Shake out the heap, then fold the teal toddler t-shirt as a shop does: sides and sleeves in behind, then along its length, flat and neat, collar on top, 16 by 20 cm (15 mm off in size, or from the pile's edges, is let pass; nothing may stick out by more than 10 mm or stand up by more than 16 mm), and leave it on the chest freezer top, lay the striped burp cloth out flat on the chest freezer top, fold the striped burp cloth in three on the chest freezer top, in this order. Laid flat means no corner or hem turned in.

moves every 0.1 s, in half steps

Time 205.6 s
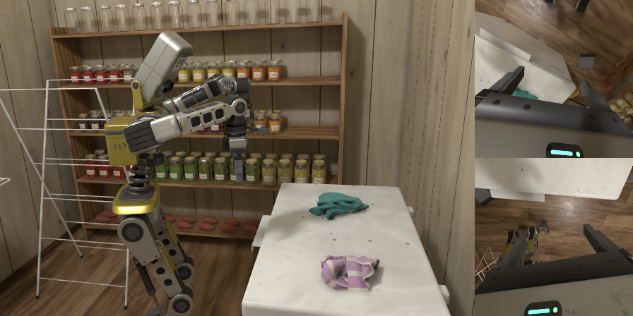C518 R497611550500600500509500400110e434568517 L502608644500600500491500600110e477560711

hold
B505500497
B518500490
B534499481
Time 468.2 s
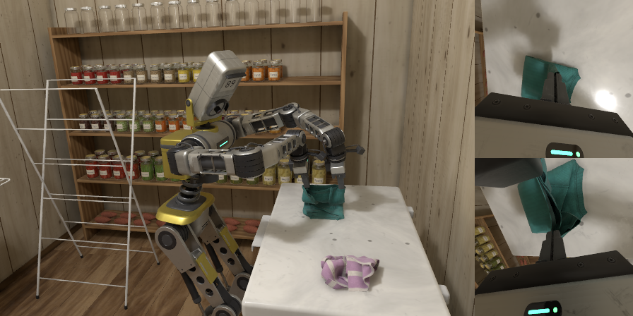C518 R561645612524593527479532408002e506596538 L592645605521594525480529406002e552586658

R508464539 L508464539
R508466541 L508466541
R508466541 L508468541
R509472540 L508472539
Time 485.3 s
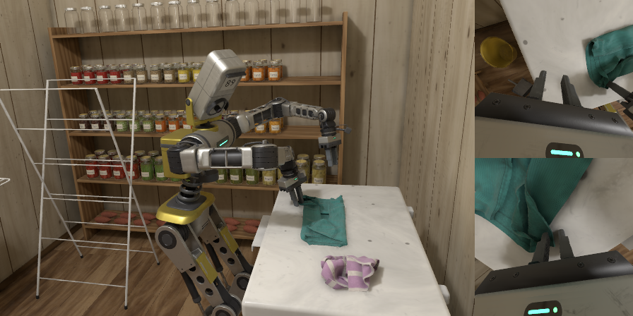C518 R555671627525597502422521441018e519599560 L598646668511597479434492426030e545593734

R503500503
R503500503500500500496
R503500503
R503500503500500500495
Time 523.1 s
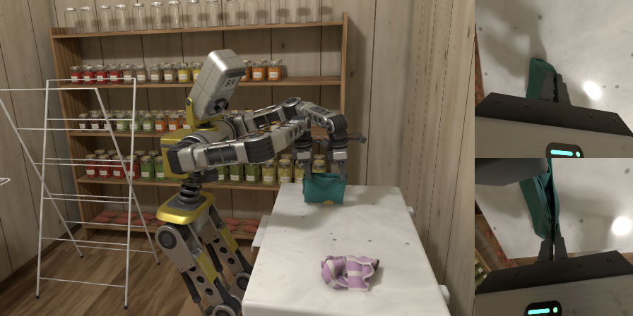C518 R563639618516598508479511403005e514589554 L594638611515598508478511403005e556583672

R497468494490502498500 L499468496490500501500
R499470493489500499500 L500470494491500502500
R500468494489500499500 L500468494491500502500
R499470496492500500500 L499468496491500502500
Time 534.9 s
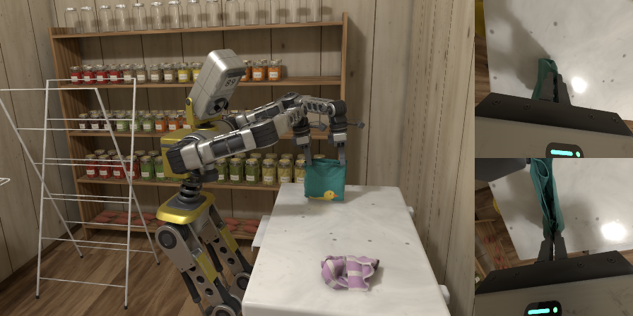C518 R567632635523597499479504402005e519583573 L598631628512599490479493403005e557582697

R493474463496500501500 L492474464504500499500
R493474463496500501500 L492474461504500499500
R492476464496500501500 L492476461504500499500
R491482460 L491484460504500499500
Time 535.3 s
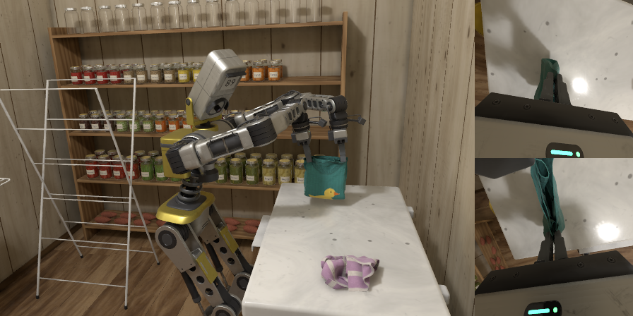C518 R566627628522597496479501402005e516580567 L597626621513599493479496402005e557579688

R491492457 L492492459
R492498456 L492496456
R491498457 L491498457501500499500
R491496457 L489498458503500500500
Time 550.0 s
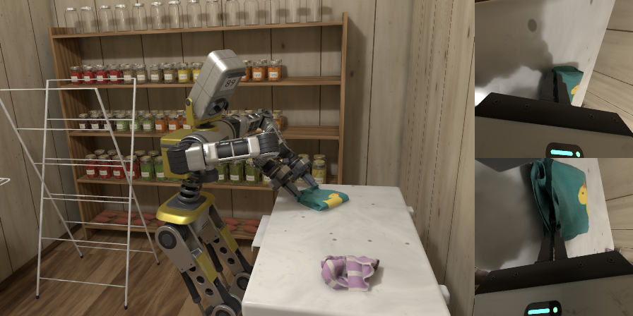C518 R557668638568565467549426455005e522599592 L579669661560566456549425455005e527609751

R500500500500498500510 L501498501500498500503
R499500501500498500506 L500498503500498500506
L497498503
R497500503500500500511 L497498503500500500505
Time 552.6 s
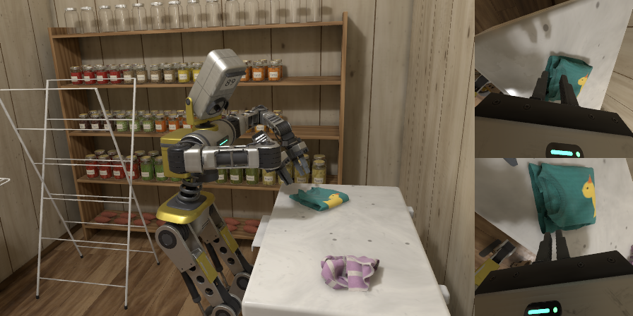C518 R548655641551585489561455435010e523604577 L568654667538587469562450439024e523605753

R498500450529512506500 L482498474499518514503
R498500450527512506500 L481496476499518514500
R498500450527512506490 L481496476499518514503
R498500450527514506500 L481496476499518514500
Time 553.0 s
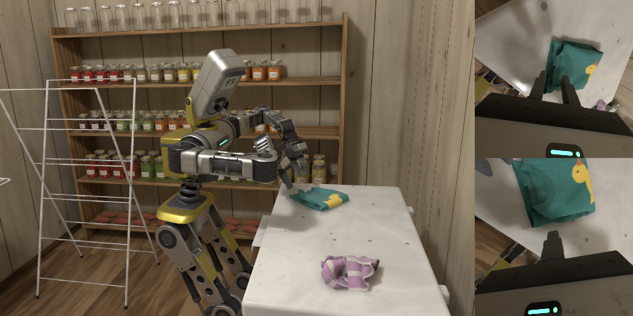C518 R547655630547588502556472422000e518608559 L563654662525590464558457431030e527604751

R501500450527512506500 L481498476499516514500
R514506455522504504500 L480504472501510510500
R531512459520496501500 L480510469
R539516462517494498500 L482512468503500503500
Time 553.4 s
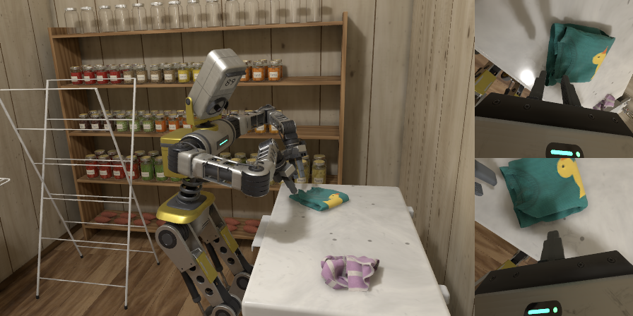C518 R550656622546588514555485418000e510613543 L560655657517591463556460427030e533604747

R540516464517494498500 L482512468504500504500e534490472
R539514465517492498500 L479512468
R539514462517492498500 L480510469504500502500
R537514464516492497500 L480512469505500503500
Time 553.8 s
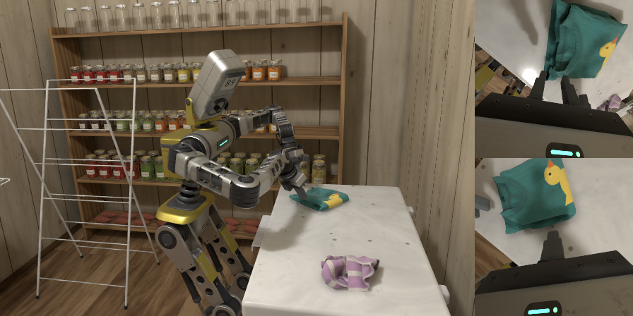C518 R560660613546584529559495420000e502618534 L555657649515593466557464426030e540602741

R536514465514494498500 L483512469
R522508477510496499500 L488508481
hold
hold
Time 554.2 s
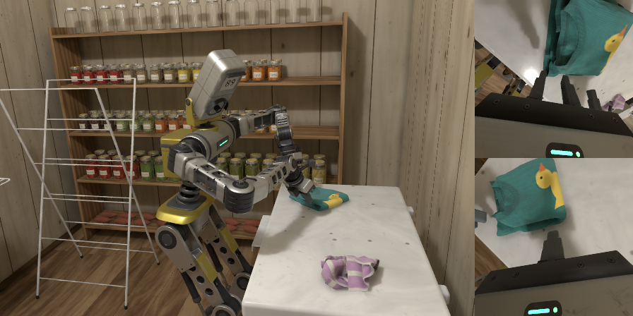C518 R563661609546582535561500421000e498620530 L553659646514593467557465426030e544602736

hold
R501502501 L503504492504488502500
R501504504 L508508485507474502500
R501508504 L511510482507468502500
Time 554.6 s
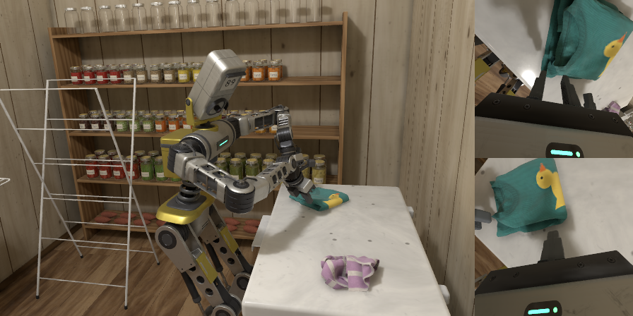C518 R564662609546582535561500421000e498620530 L554660644517594472566468432030e547602732

R501508504 L509510484507470502500
R501506504 L508510485508470500500
R501506504 L508510485508470500500e527490452
R501506504 L508510485507470502500
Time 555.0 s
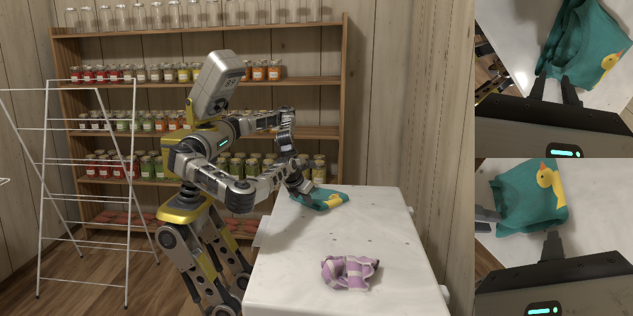C518 R564663610546582535561500421000e498621531 L556662641521596482580472447030e553601723

R500506506 L508510485507472502500
R503508506 L506518489504482502500
R504510504 L506524495
R505512506 L504528499
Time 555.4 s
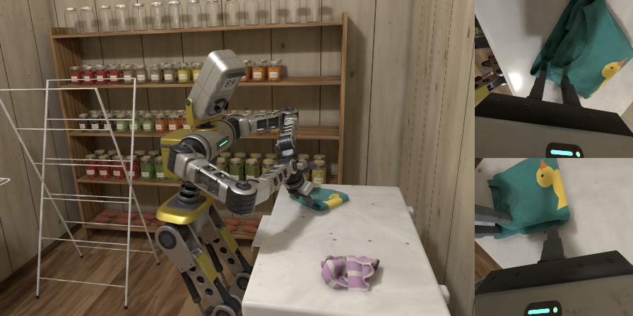C518 R565665611546582535561500421000e499622532 L557666639522597487586474455030e556602717

R505512506 L506524497500500500495
L503516497
L500506500500500500490
L497500503
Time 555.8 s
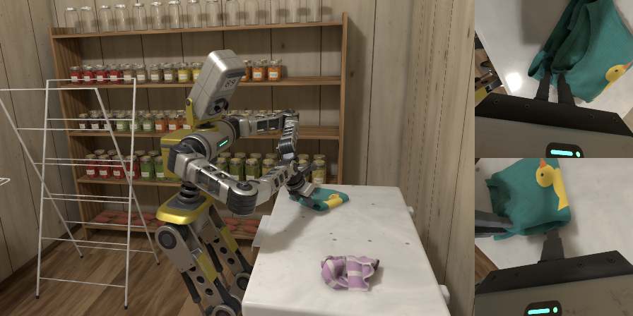C518 R565666612546582535561500421000e500623533 L558669638522597487586474455016e556604716

L497500503500500500497
L496500501
L496500501500500500496
hold
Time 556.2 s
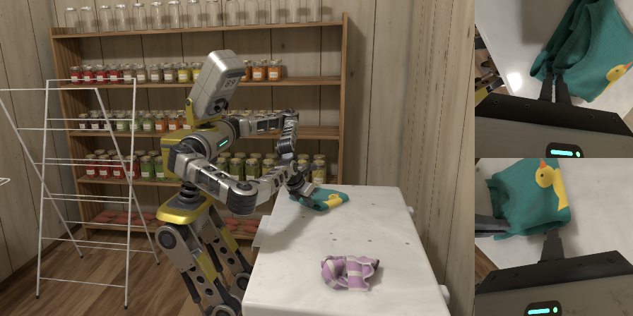C518 R565666612546582535561500421000e500623533 L557669639522597487586474455008e556604716

L499498501500500500497
L499498501
L499498501
L499498501
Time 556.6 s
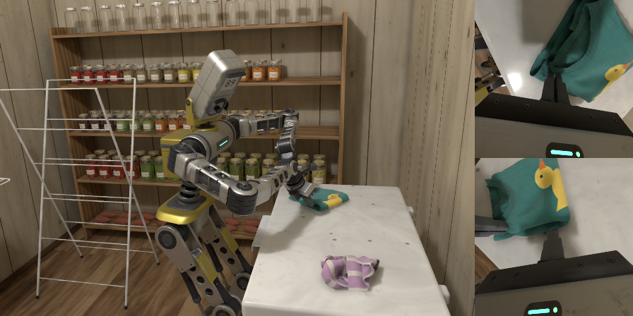C518 R565666612546582535561500421000e500623533 L557669639522597487586474455003e556604716

hold
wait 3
L500498500
L500492500
L500484500
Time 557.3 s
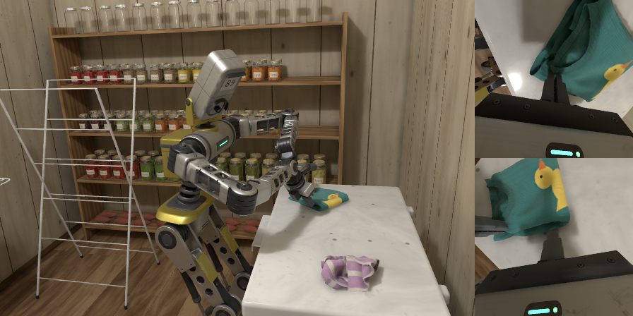C518 R565666612546582535561500421000e500623533 L556668639522597487586474455003e556603717

L500482500
L500482500
L500482500
L501482499
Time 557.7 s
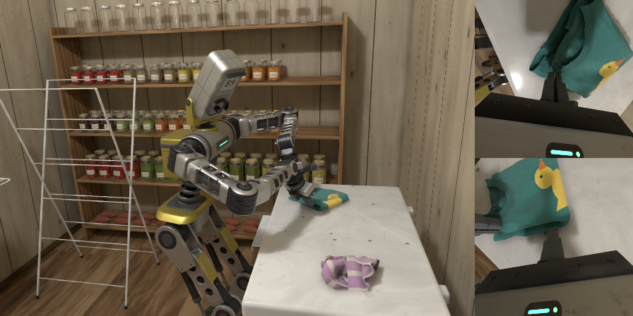C518 R565666612546582535561500421000e500623533 L557664639522597487586474455003e556602717

L500488500
L500496500
hold
hold
R505506503499502501500
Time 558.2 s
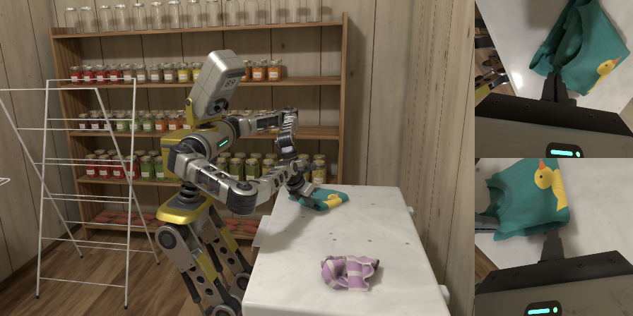C518 R565666612546582535561500421000e500623533 L557662639522597487586474455003e556601717

R512510508
R515512511501500501500
R514512509
R512508508
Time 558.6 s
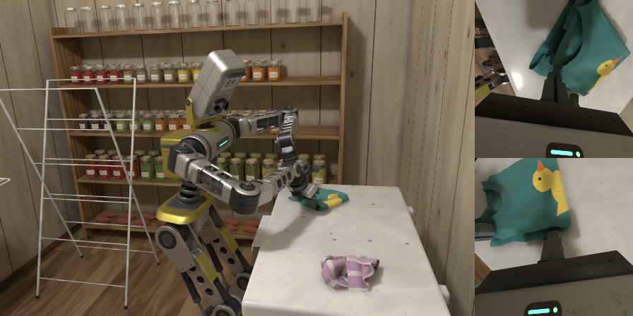C518 R568669614545582535561500421000e502624535 L557662639522597487586474455003e556601717

R511504506
R510504508
R510504508
R510502508
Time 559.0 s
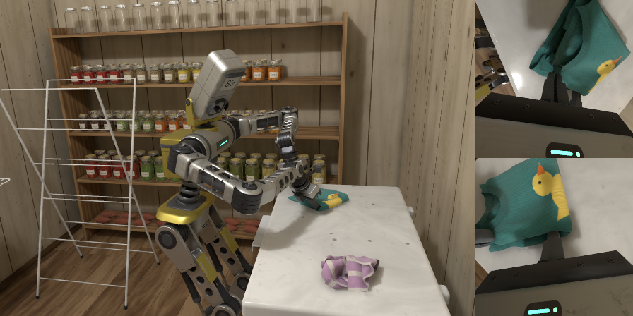C518 R570669615545582535561500421000e503624537 L557662639522597487586474455003e556601717

R508502506
R505502503
hold
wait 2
R500502500
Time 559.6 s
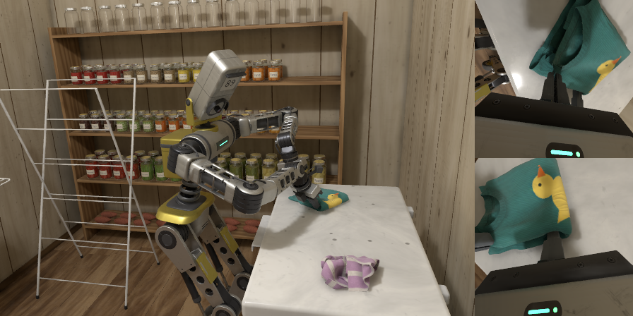C518 R571670616545582535561500421000e504624538 L557662639522597487586474455003e556601717

R500504500
R500506500
R500508503
R500508503
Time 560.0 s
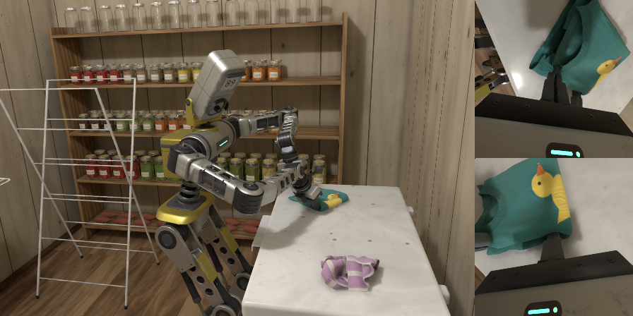C518 R571671616545582535561500421000e504625538 L557662639522597487586474455003e556601717

R500508500
R500508500
R500510500
R500500500
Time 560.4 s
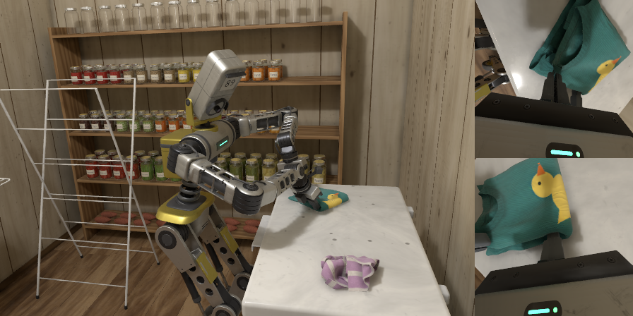C518 R571671616546582535561500421000e504625539 L556662639522597487586474455003e556601717

hold
hold
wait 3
R499502499
R499504499499500499500
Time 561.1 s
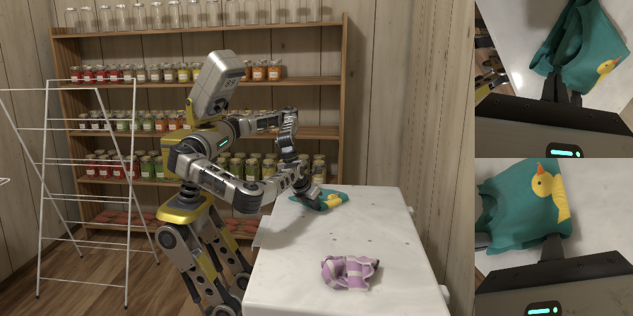C518 R571671616545582535561500421000e504625539 L557662639522597487586474455003e556601717

L500500503
R500504500 L498500504501502499500
L498502507501504499500
L498502510499504499500
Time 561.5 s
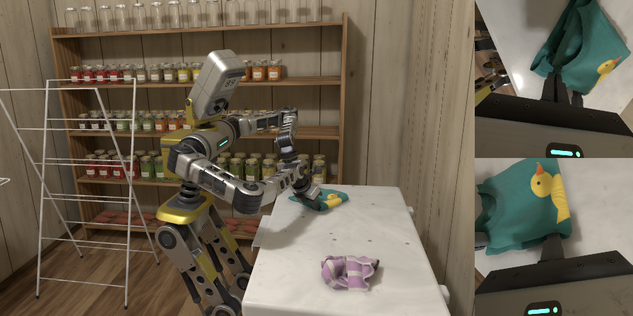C518 R571671616546582535561500421000e504625539 L556662640523596487585474453003e555601718

L498502513497504500500
L498500513497504500500
L498502513500504500500
L498502513500504500500
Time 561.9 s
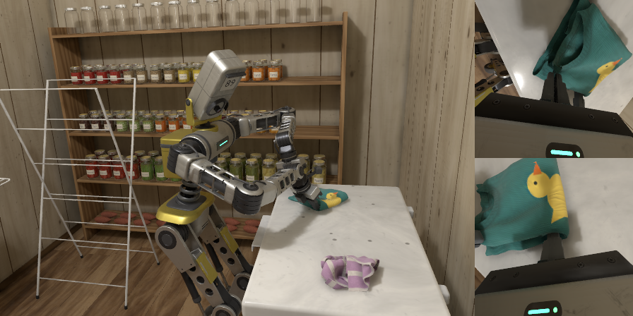C518 R571671616546582535561499421000e504625539 L556663643523596485583473451003e554602722

L498502513499506501500
L496500514497506500500
L496500514
L498502513499504499500
